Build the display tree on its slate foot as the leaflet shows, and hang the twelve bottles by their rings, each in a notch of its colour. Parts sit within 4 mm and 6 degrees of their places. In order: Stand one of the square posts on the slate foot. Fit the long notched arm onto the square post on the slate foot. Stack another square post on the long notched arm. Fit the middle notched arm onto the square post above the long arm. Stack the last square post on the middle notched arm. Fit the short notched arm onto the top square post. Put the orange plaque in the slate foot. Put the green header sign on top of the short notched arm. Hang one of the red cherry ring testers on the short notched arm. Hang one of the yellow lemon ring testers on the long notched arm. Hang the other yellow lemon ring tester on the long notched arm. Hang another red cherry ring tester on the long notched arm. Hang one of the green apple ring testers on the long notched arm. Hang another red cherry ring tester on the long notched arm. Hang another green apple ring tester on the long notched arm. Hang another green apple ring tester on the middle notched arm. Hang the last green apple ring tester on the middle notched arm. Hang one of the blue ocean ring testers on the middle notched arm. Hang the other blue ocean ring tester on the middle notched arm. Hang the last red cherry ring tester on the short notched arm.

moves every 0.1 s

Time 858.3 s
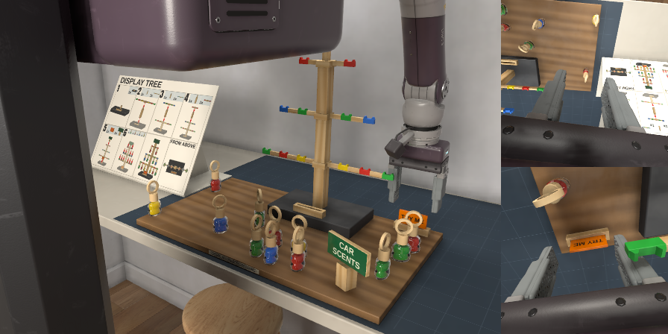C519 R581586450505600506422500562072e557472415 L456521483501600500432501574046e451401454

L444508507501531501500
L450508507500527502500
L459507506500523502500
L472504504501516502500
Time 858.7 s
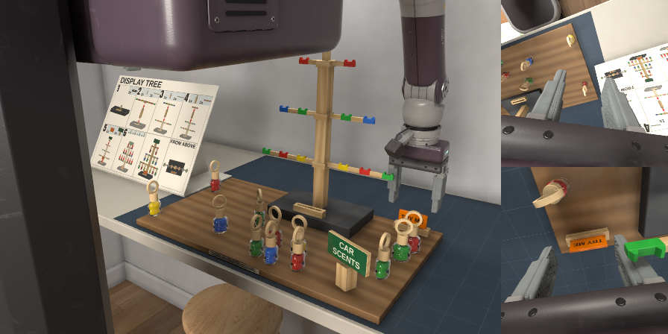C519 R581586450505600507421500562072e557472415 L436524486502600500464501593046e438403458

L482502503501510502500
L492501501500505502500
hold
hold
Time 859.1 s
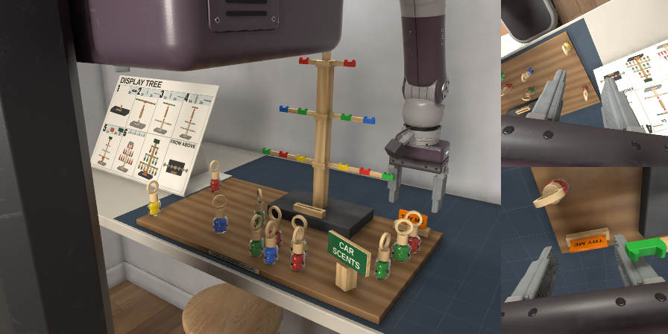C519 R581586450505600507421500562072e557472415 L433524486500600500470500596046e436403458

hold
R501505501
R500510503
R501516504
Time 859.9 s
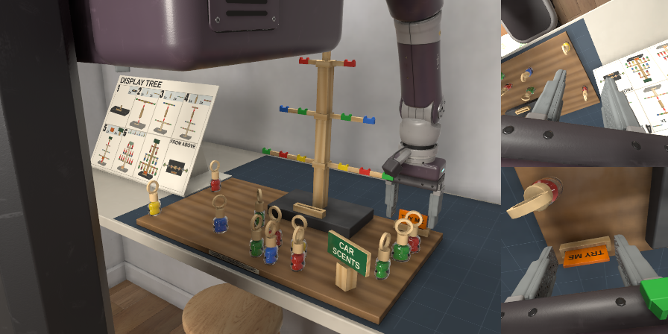C519 R581595451505600507421499562072e556482414 L433524487500600500470500595046e436403458

hold
hold
hold
R501501500500500500460
R501501500500500500460
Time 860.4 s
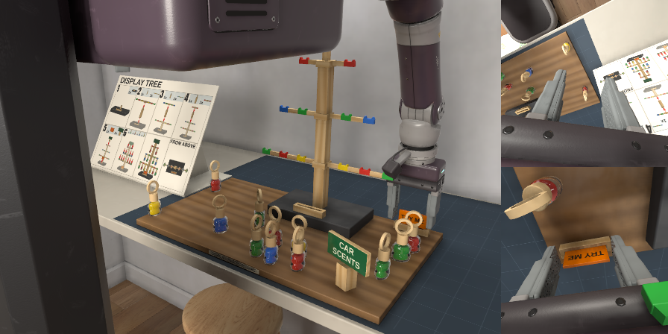C519 R581596451505600507421499562055e556483414 L433524487500600500470500595046e436403458

R501501500500500500460
R501501500500500500490
R502497500500500500490
R502490500500500500490
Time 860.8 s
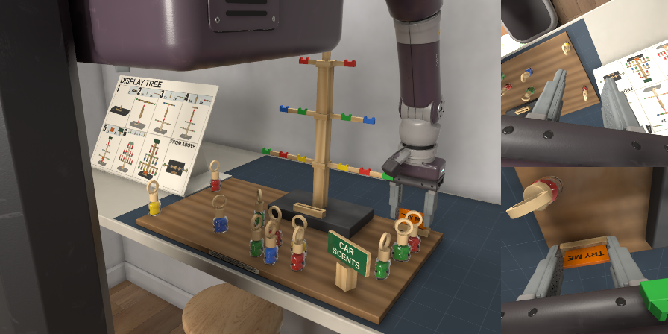C519 R581595451505600507421500562055e556482414 L433524487500600500470500595046e436403458

R505484498
R510479495
R516473490
R522469485
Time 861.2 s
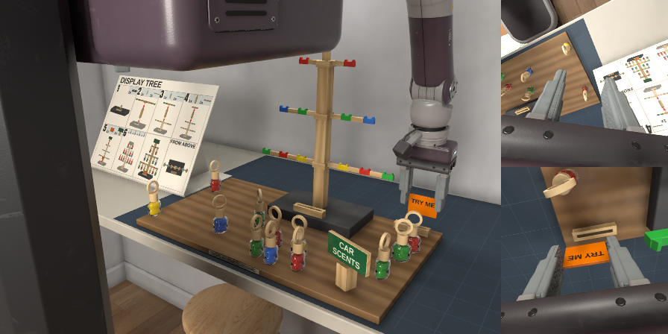C519 R585584448506600508421499562055e558472414 L433524487500600500470500595046e436403458

R521468483
R513470481
R497476480
R478483481
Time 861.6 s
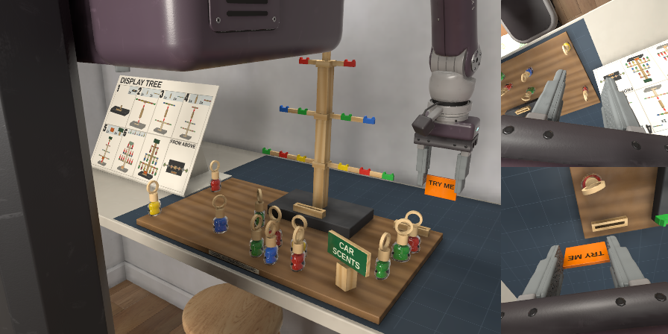C519 R587572440506600508421499562055e562458409 L433524486500600500470500595046e436403458

R461489481
R448495481
R440499481
R437500482e463488505
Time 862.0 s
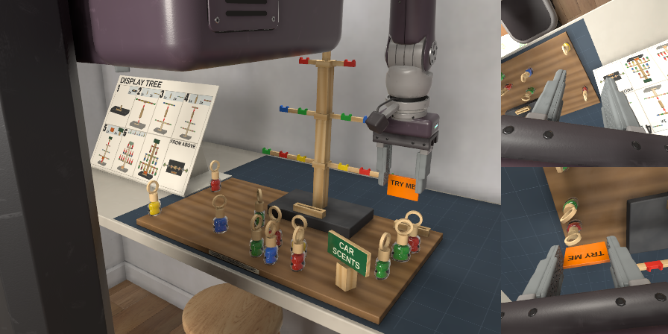C519 R564570432506600507421500562055e553448411 L433524487500600500470500595046e436403458

R438501488e455496498 Le498502501
R442504498e450504494 Le498501502
R448508514499500501500e452510501 Le498501503
R455512531e461515515 Le498501503
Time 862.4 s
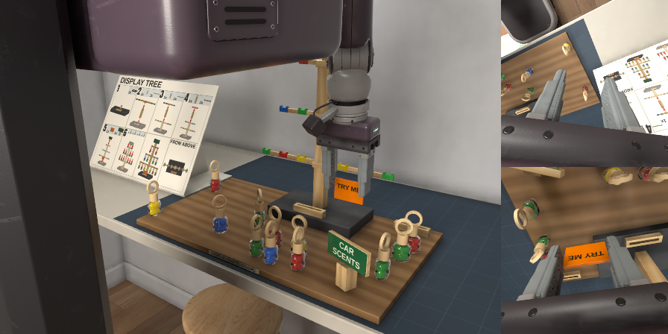C519 R541572434506600507422500562055e534449409 L433524486500600500470500595046e436403458

R462515543
R469517550
R478517547
R487516538
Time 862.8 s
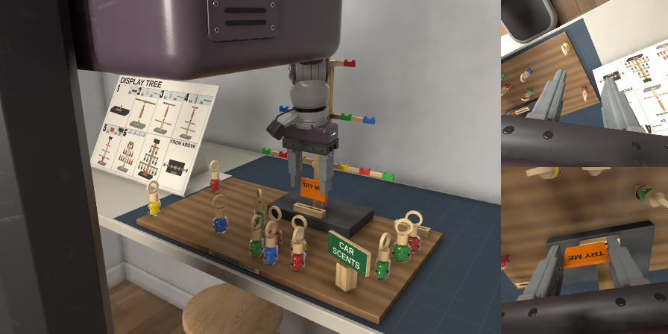C519 R529579454505600506422500562055e523459418 L433525487500600500470500595046e436403459

R496516528
R504515518
R507511511 L502500500
hold
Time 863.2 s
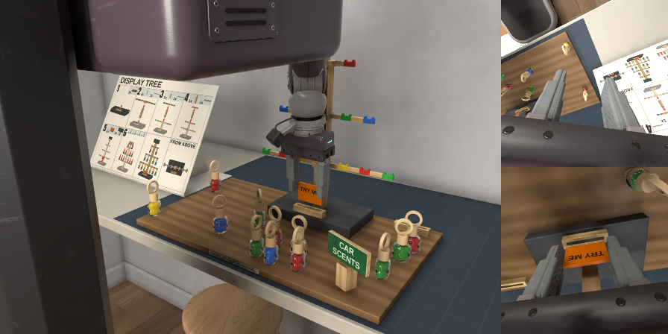C519 R530584461505600507421499562055e523467422 L433524486500600500470500595046e436403458

hold
hold
R501501500
R501502500
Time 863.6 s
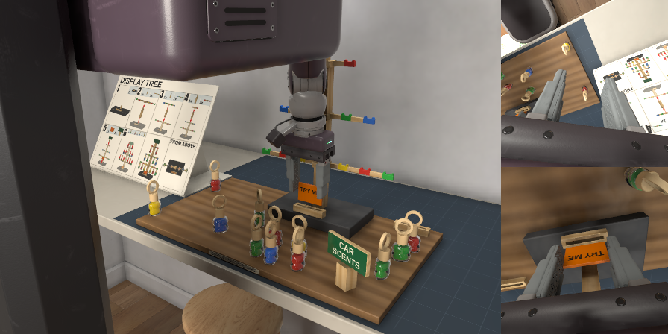C519 R530584461505600507421499562055e523467422 L433524487500600500470500595046e436403459

R501504499
R501505499
R501505499499500500500
R501504500
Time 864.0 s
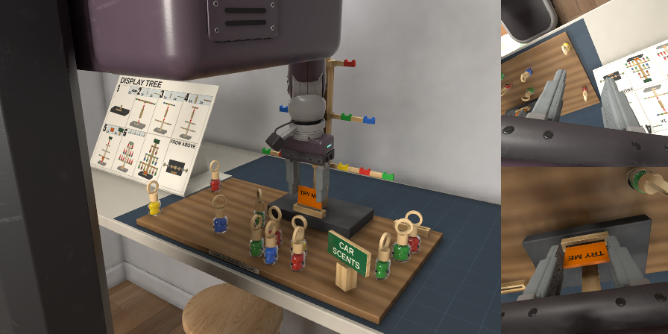C519 R529586460505600506422500562055e523469422 L433524487500600500470500595046e436403459

R501504500
R501503500
R501503500
R501503500
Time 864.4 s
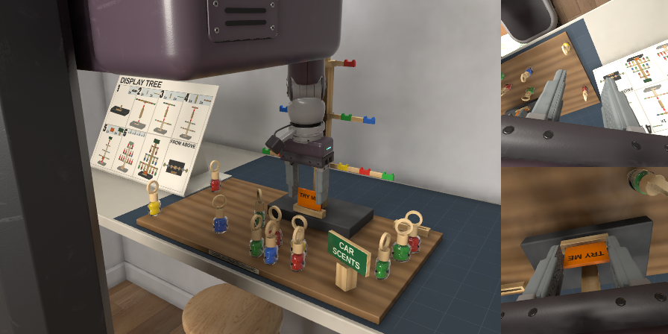C519 R529587461505600506421500562055e523470422 L433524487500600500470500595046e436403459

R502504499
R502505499
R501506500
R501506500
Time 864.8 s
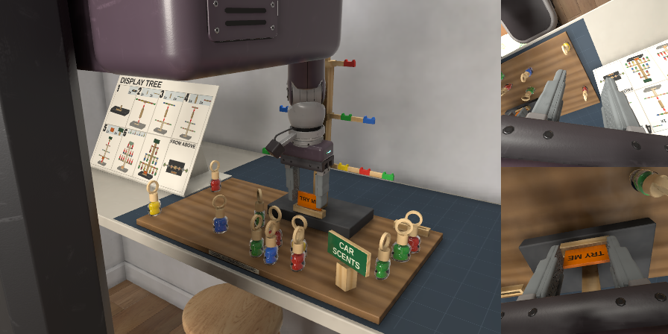C519 R529589461505600506421500562055e523472422 L433524487500600500470500595046e436403459

hold
hold
hold
hold
R501501500500500500517
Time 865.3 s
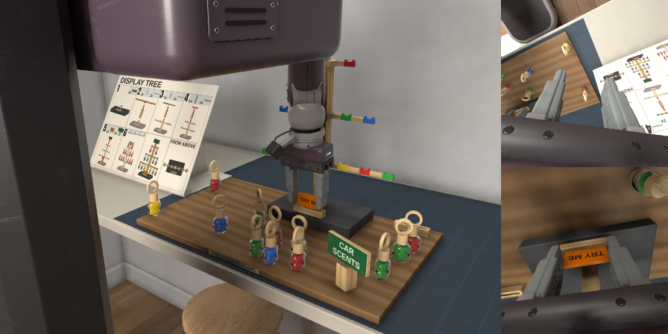C519 R529590460505600506421500562055e523473422 L433524487500600500470500595046e436403459

hold
hold
hold
R502498500500499500500
R502492500501497500500
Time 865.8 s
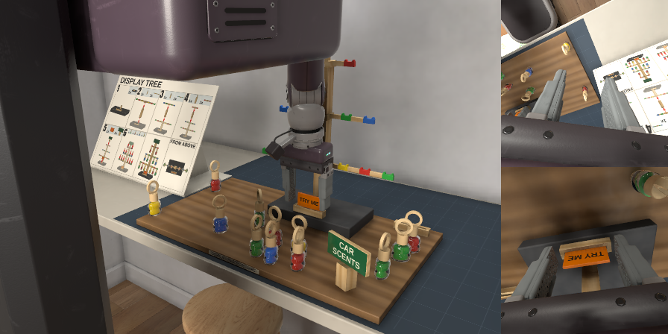C519 R529589460505600506421500562072e523473422 L433525487500600500470500595046e436403459

R502486498502494499500
R505481494503491498500
R511480489504487498500
R520486479505483498500
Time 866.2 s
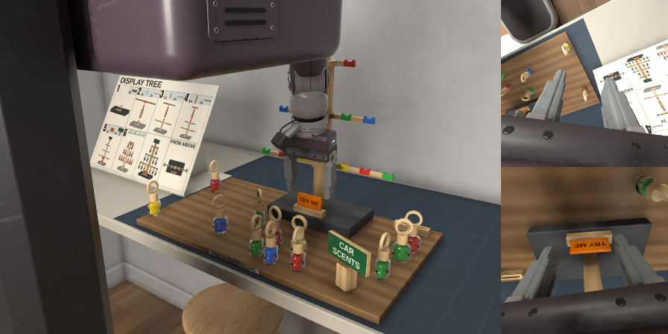C519 R531582458506599512414499550072e524464420 L433525487500600500470500595046e436403459

R528493469507479497500
R530496459509474497500
R526496451510471498500
R517497445511470498500
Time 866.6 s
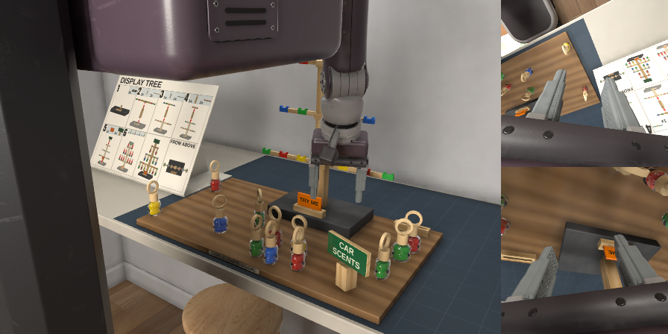C519 R542579441503596526401499516072e536457411 L433525487500600500470500595046e436403459

R507497442511470499500
R499497440511470501500
R495497442511472502500
R495498448510475503500
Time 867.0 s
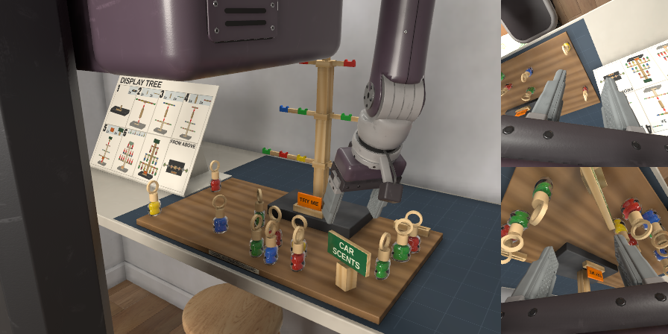C519 R543577416488591540404500472072e552457392 L433524486500600500470500595046e436403459

R496499458507480503500
R497499471504486503500
R499500483502492502500
R501501492
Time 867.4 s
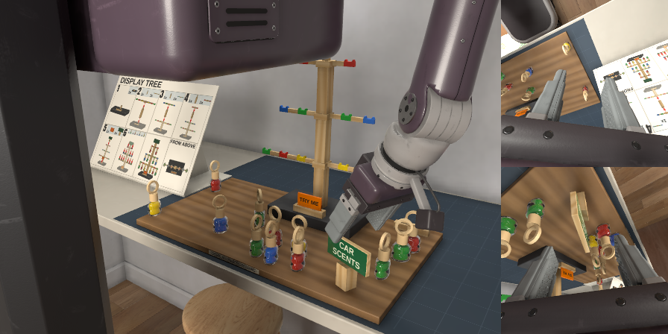C519 R541577402475587544413500451072e562459379 L433524486500600500470500595046e436403459

R502502498500499500500
hold
R502501500
R502501500499500500460
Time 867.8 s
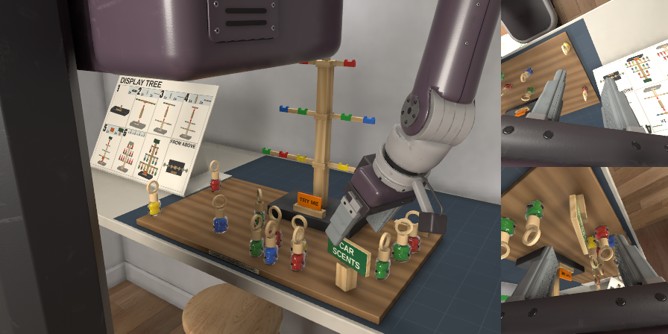C519 R541577402475586543413500450072e562459378 L433525487500600500470500595046e436403459

R502501500500500500460
R502500500500500500460
hold
hold
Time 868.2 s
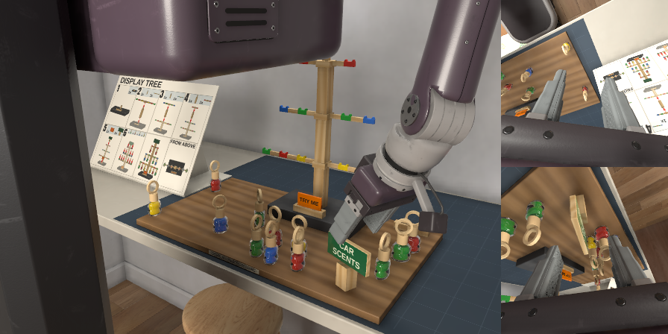C519 R541577401475587543413500450043e562459378 L433524487500600500470500595046e436403459

R501501500500500500483
hold
hold
R502502501
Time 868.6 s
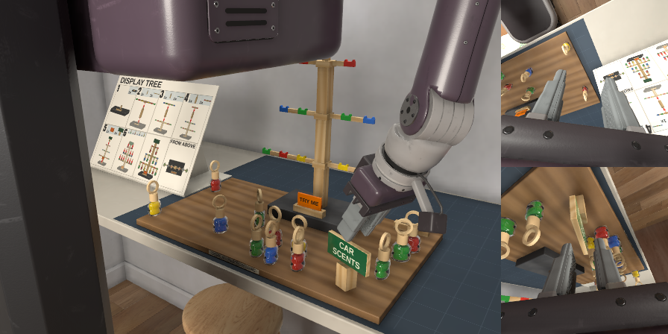C519 R541577401475587543413500450026e562459378 L433524487500600500470500595046e436403459

R502506502
R502511504499500500500
R501518507
R499521509499499499500
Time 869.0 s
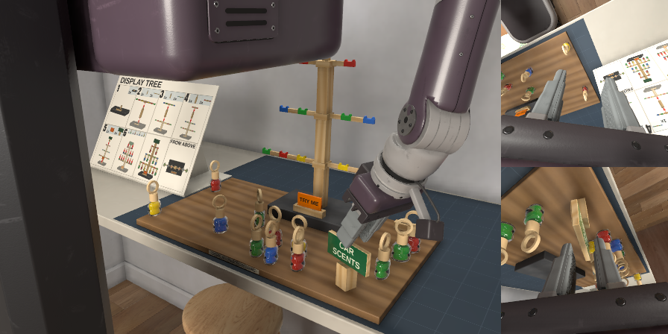C519 R541582403475587542413500450026e562463381 L433524486500600500470500595046e436403459

R498517508
R498511505500500500500
hold
hold
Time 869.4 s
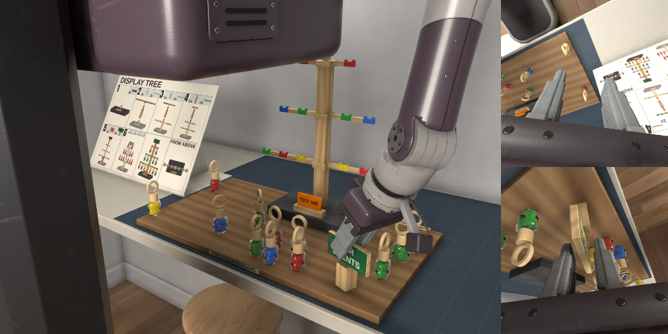C519 R539587406475587542414500449026e560468384 L433525487500600500470500595046e436403459

hold
hold
R502501501500500500474
hold
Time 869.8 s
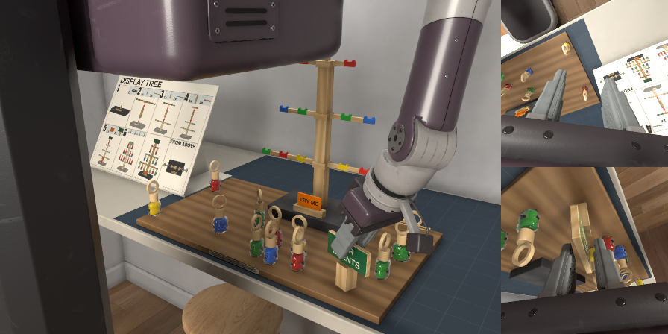C519 R540587406475587542414500449019e560468384 L433524487500600500470500595046e436403459

hold
hold
R501498500
R501492500
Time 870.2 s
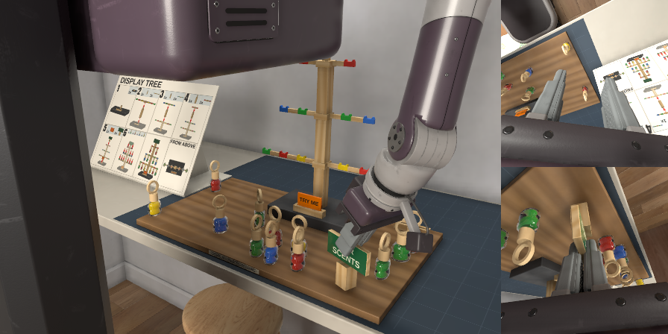C519 R539586406475587542414500449007e560468384 L433524487500600500470500595046e436403459

R501483501
R497469506500498500500
R493457511500496501500
R488449517500495501500
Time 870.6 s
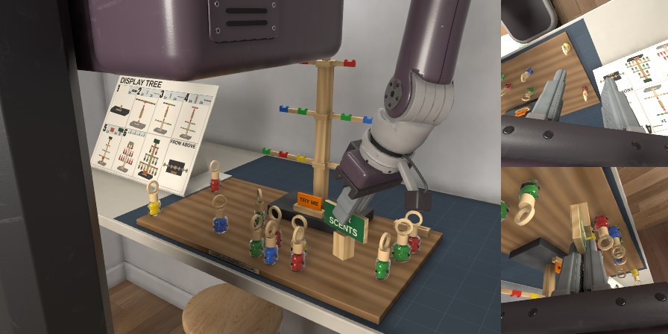C519 R537571409475588541415500447007e557455386 L433524487500600500470500595046e436403459

R486446521500494501500
R484445523501493502500
R484445523501493502500
R487445524500493502500
